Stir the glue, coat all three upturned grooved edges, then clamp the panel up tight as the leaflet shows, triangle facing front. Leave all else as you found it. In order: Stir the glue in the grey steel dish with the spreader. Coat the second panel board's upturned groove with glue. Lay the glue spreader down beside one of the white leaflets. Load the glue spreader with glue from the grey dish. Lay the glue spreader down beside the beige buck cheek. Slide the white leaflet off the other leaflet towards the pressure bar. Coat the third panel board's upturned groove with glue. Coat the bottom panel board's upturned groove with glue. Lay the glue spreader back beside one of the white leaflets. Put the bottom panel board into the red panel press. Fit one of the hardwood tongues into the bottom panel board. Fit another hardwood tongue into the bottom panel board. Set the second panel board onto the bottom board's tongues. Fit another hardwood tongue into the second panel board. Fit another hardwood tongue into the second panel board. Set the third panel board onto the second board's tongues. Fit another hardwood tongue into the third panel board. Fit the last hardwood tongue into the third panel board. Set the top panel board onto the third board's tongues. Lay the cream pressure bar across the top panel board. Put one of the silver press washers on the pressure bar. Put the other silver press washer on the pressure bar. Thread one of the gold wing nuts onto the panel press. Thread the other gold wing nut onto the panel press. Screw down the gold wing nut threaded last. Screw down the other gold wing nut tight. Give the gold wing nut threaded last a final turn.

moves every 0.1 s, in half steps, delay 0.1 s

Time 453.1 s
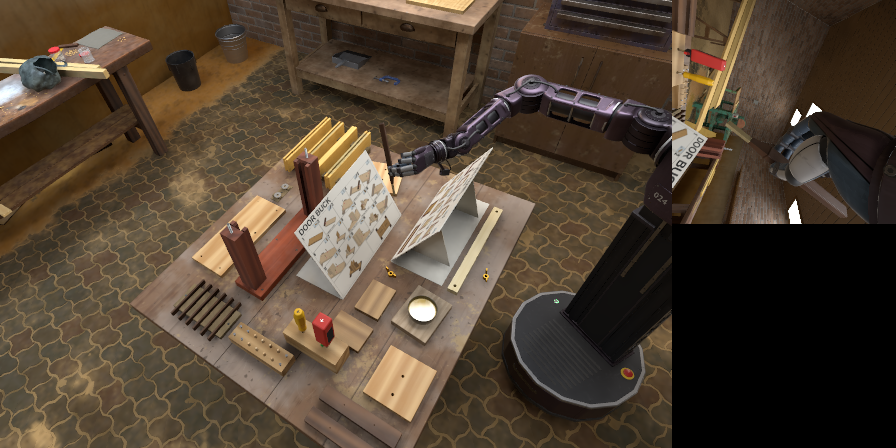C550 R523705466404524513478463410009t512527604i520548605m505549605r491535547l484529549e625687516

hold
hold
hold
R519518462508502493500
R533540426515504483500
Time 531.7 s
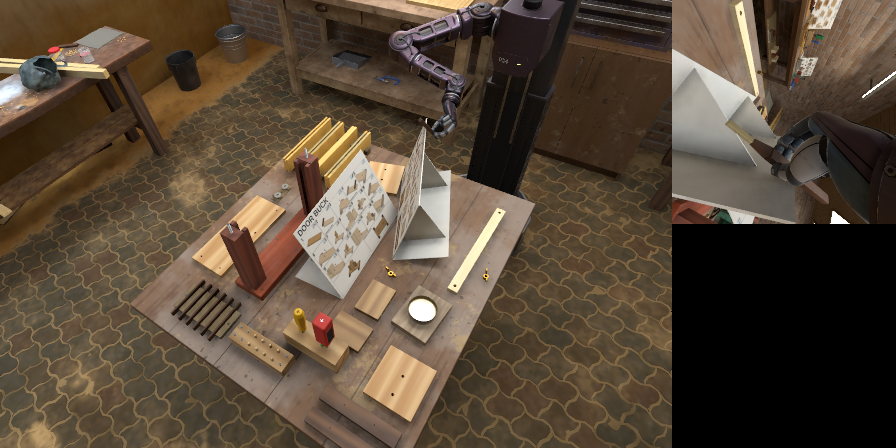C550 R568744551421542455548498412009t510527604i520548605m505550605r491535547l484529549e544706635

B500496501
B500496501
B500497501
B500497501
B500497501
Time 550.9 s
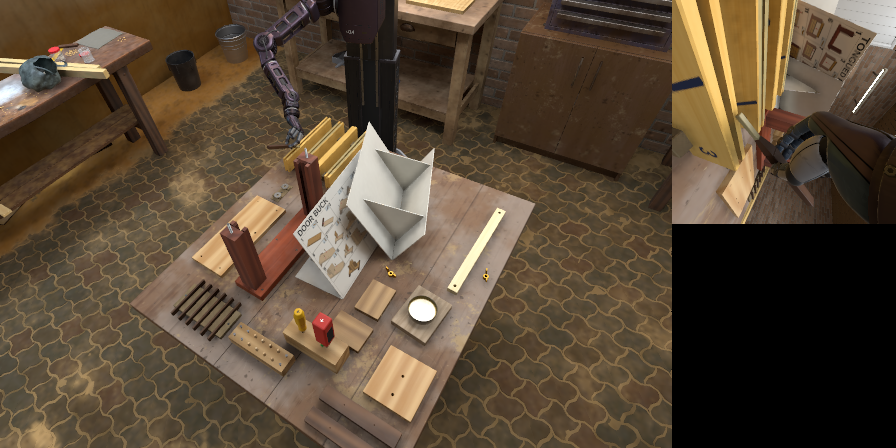C550 R428777582450551430579494439009t511527605i520548605m505550605r491535547l484529549e409720678

R460498438
R472500457
R487500479
R510498515e491490504
R531496544
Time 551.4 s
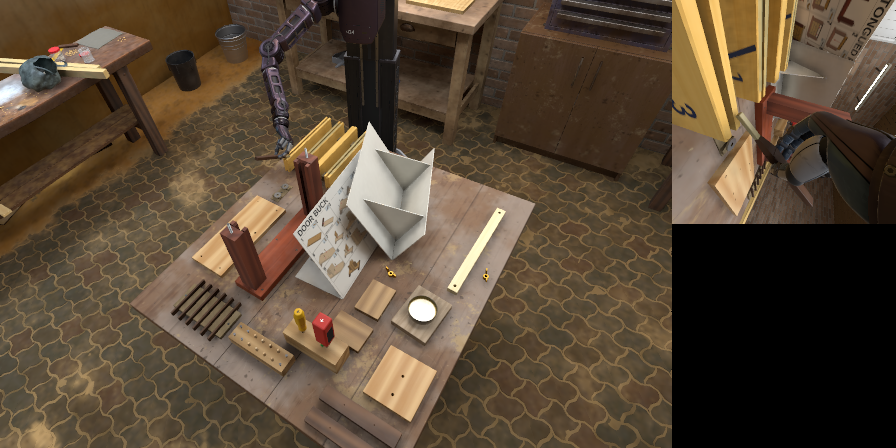C550 R420777570450551430579494439009t511527605i520548605m505550605r491535547l484529549e414723673

R542498561
R545500564
R544500560
R544500560
R544500560e484492524
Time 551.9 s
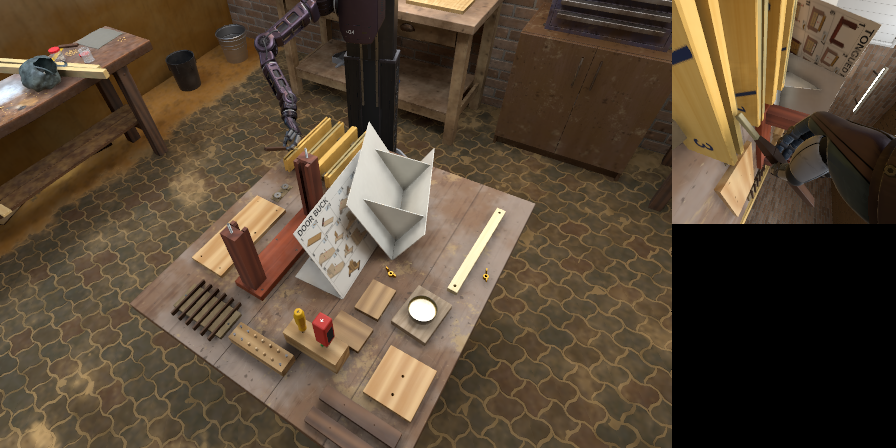C550 R429777583450550429579493439009t511527605i520548605m505550605r491535547l484529549e408719679

R544500562
R544498560
R542500561
R542500561
R542500561
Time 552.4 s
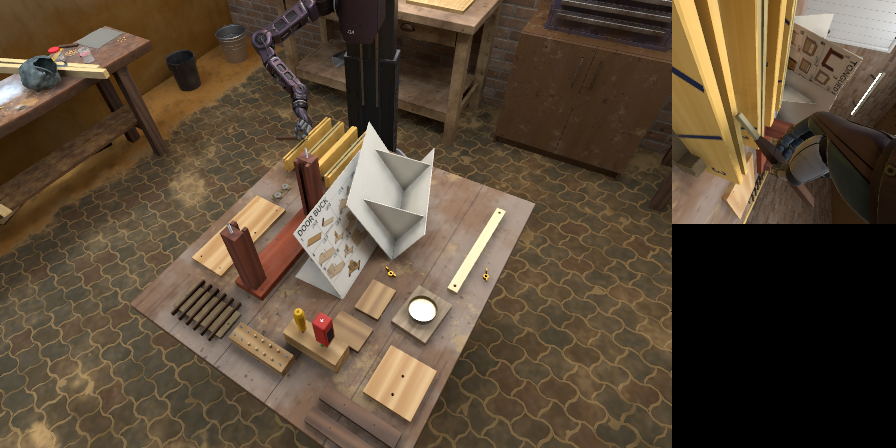C550 R440777600450551430579494439009t511527605i520548605m505550605r491535547l484529549e404719687

R543500558e495506515
R543500558
R543500558
R544500560
R544498560
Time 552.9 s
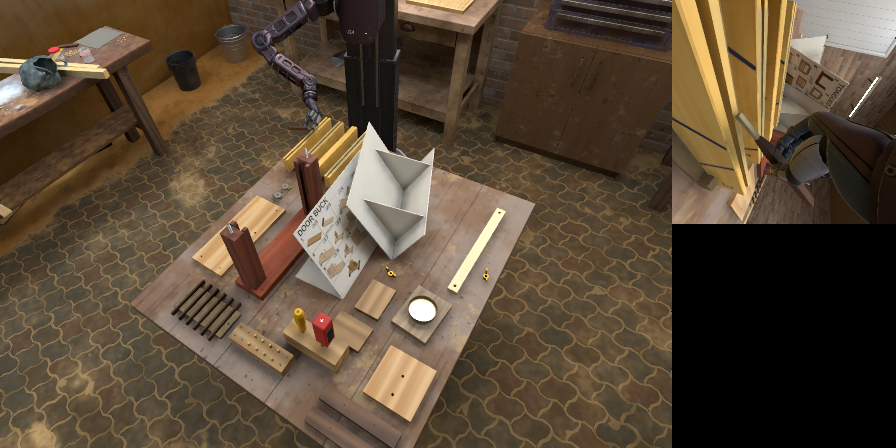C550 R449777614450551429579494439009t511527605i520548605m505550605r491535547l484529549e403721690

R544500560
R544500560e506520509
R540500557e507520508
R528500536e506514504
hold
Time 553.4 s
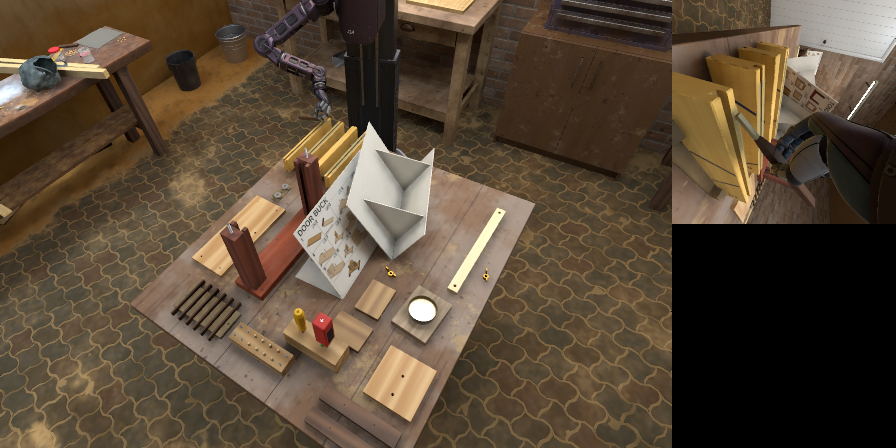C550 R459776629450551429579493439009t511527605i520548605m505550605r491535547l484529549e405726693

hold
R502500499
hold
R491500482
R467500449
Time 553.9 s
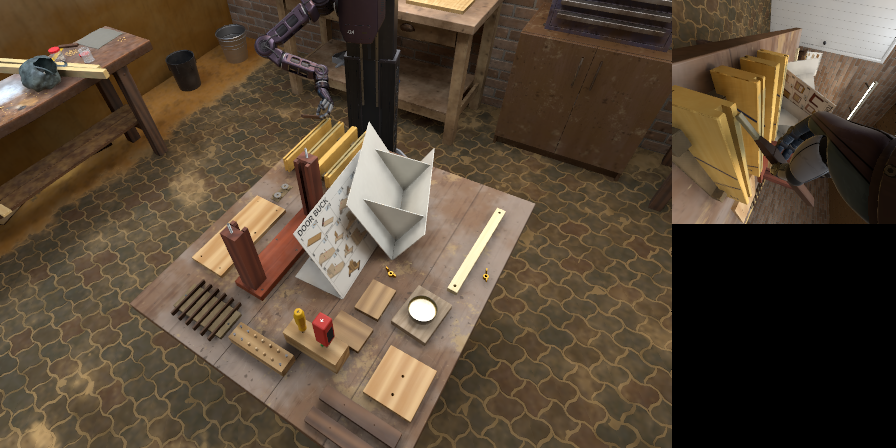C550 R461777630450551429579494440009t511527605i520548605m505550605r491535547l484529549e405727693

R446500420
R439500408e492464480
R439498406
R439498406
R439498408
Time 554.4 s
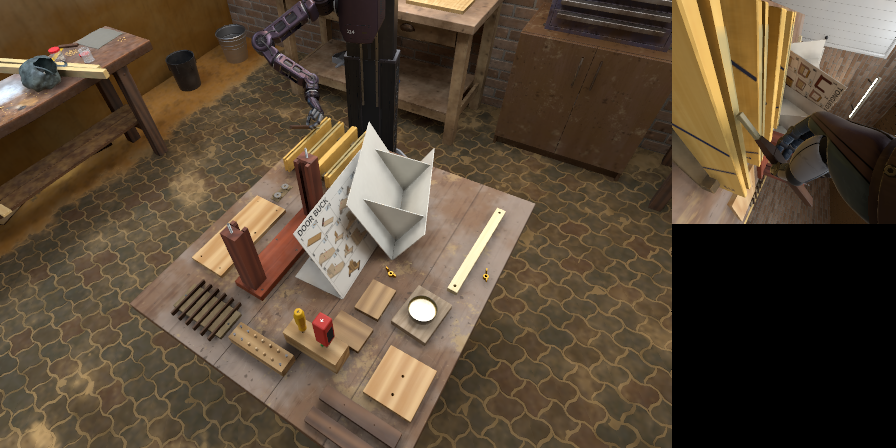C550 R447777610450551430579494439009t511527605i520548605m505550605r491535547l484529549e404720688

R439498408e509486468
R441498412e512488465
R444498415
R446498420
R451498427
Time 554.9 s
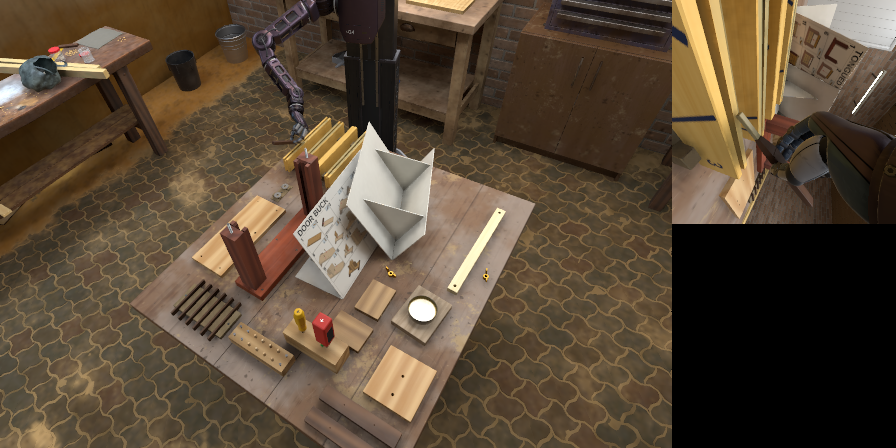C550 R433777589450551429579494440009t511527605i520548605m505550605r491535547l484529549e406718681

R455498432
R459498435
R466500447
R478500468
R499498498
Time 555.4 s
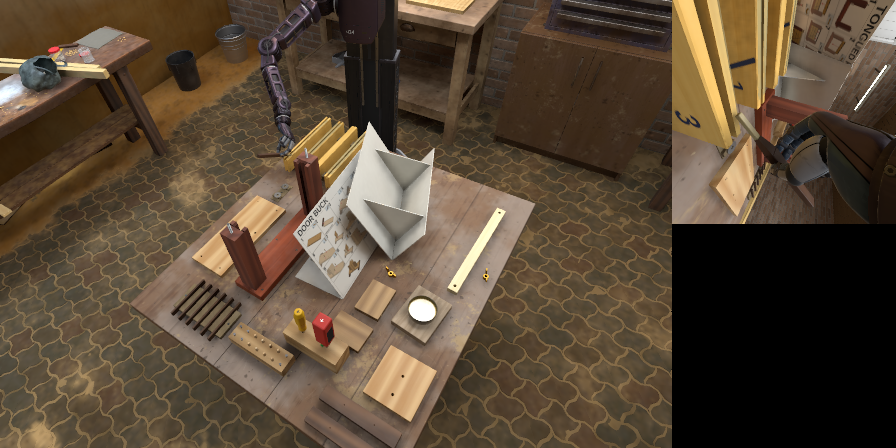C550 R422777572450551430579494440009t511527605i520548605m505550605r491535547l484529549e413722673

R521496530
R538498552e472476522
R544500562e472476526
R544500562
R542500563
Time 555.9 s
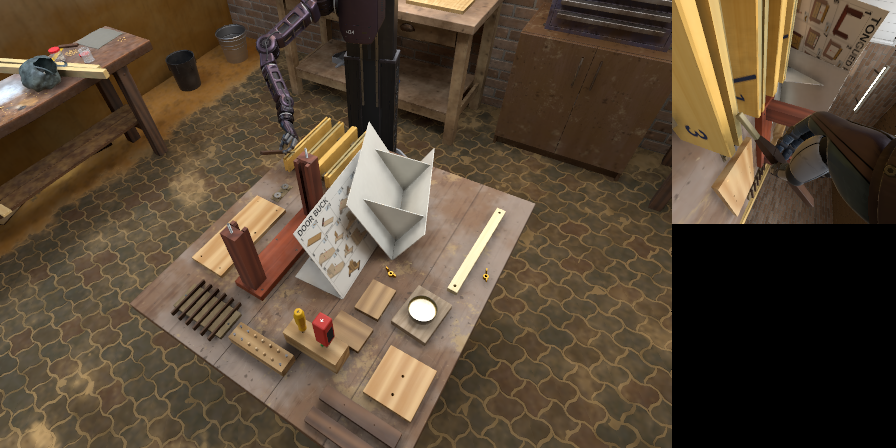C550 R426777579450550429579493439009t511527605i520548605m505550605r491535547l484529549e410719676

R542500561
R544500560
R544498560
R544498560e487498522
R544500560e490500519
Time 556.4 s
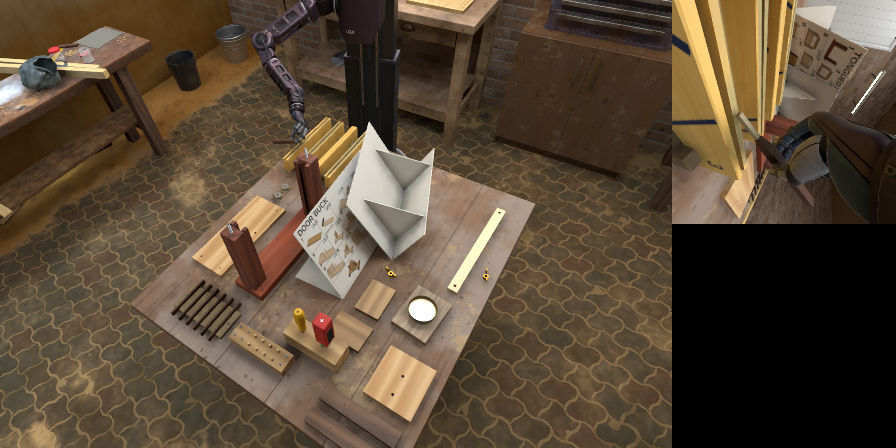C550 R436777594450551430579494439009t511527605i520548605m505550605r491535547l484529549e405718683

R543500558e492504518
R542500561e493506520
R542498561
R544500560
R544500560
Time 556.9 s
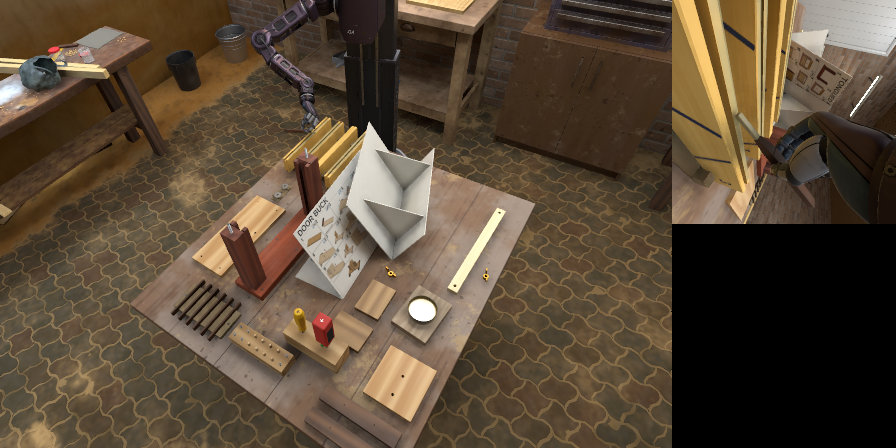C550 R447777611450551430579494439009t511527605i520548605m505549605r491535547l484529549e403720689

R543500558
R543500558
R544500560e506520509
R544500560e507520506
R535500549
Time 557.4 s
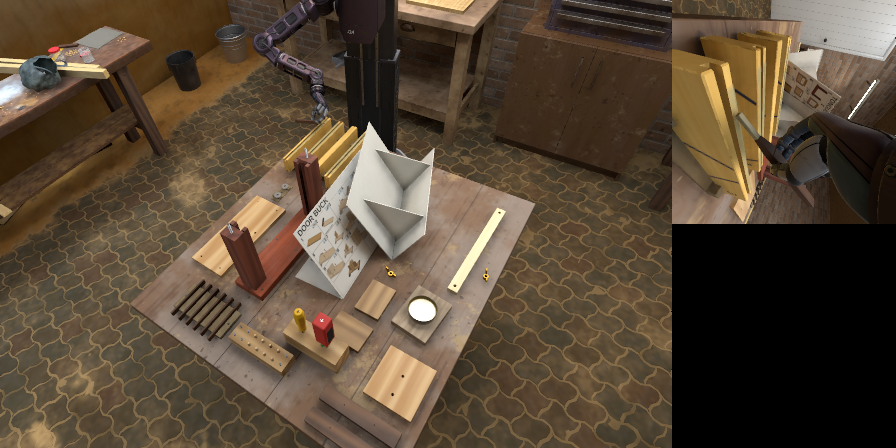C550 R458777626450551429579493439009t511527605i520548605m505549605r491535547l484529549e404725692

R519500525
hold
hold
hold
R495500498
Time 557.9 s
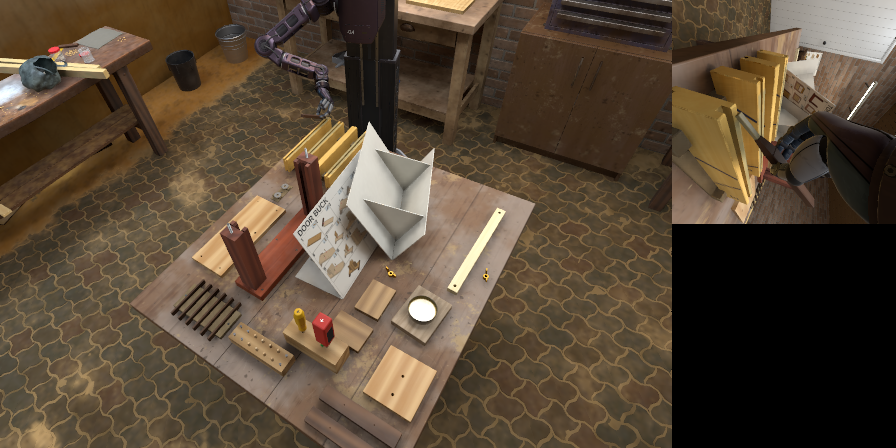C550 R461777631450551430579494439009t511527605i520548605m505549605r491535547l484529549e405727693

R486500497
R479500496
R481500495
R487504490
R495510487
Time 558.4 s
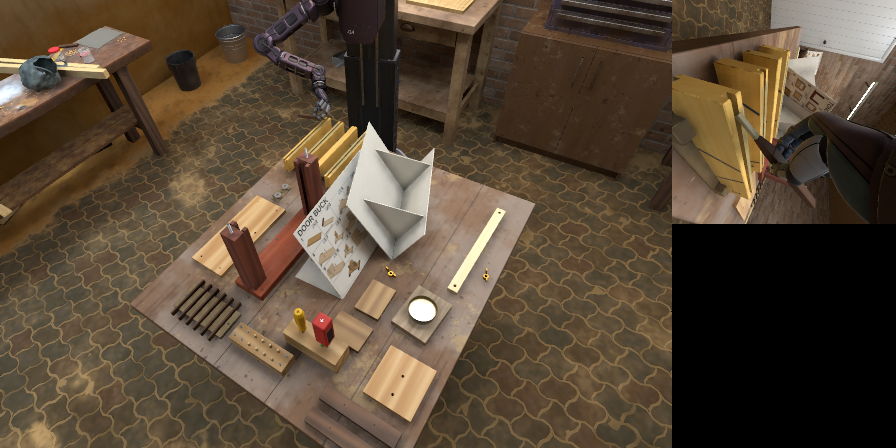C550 R457777630450551429579494439009t511527605i520548605m505549605r491535547l484529549e403725695

R498512484
R494512479
R472508453
R449502421e496474480
R434498401e496468474
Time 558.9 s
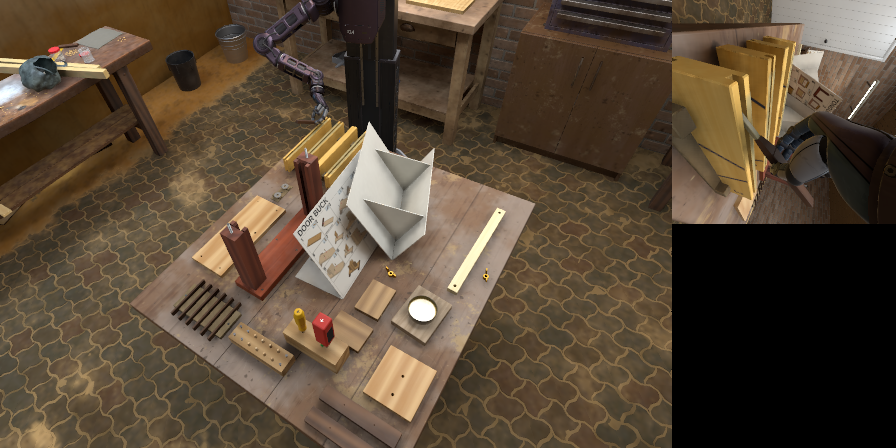C550 R454779624450550429579494439009t511527605i520548605m505549605r491535547l484529549e404725693

R433498398e501472470
R434498399e506482467
R434498401e510488466
R436498405e516496464
R440498410e520502464
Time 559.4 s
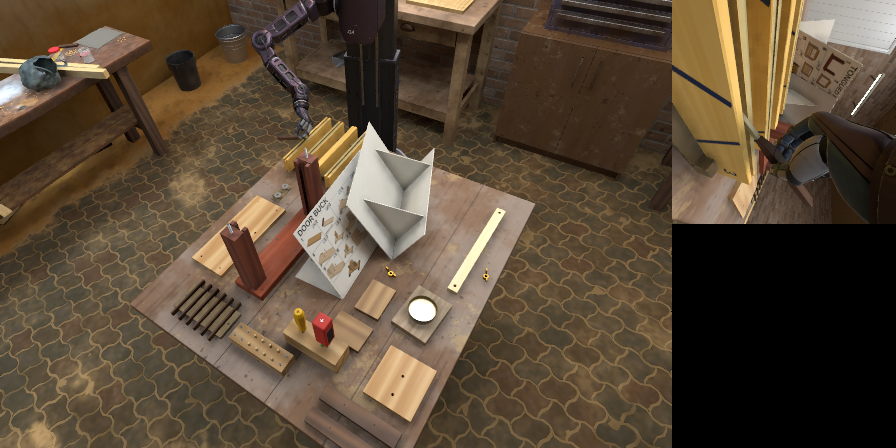C550 R435780596450551429579494439009t511527605i520548605m505549605r491535547l484529549e405719683

R445498417e523508465
R450498423e527514465
R454498428e530522468
R459498437e534530471
R472500457e527528481
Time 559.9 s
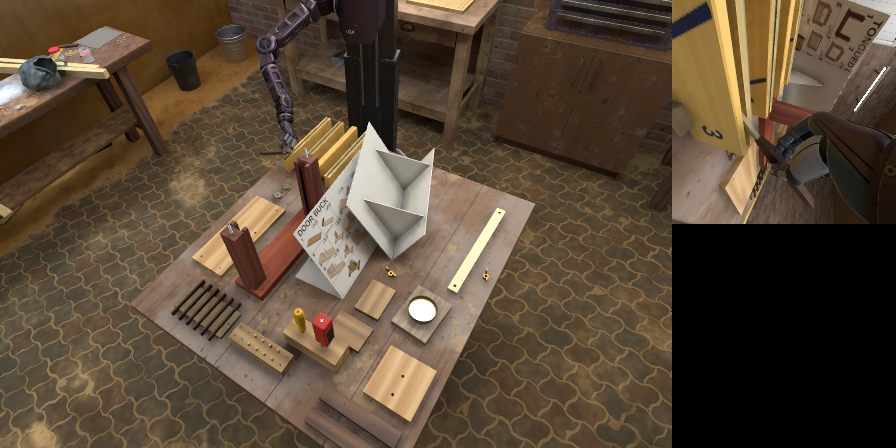C550 R423779578450551429579493440009t511527605i520548605m505549605r491535547l484529549e411721676

R487500479e516518491
R512500514e493494505
R532498541e475476519
R541498559e468474528
R543500565e472478526
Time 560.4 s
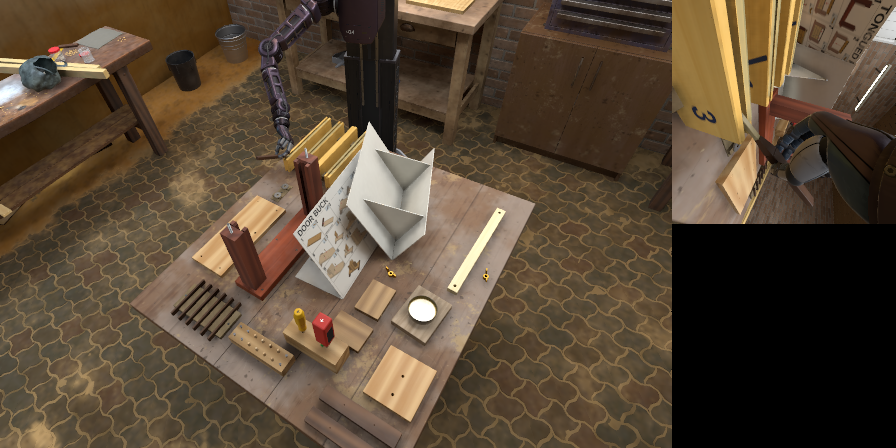C550 R422779577450551429579493440009t511527605i520548605m505549605r491535547l484529549e411721677

R544500562
R544500562
R544500560
R542500561
R544498560
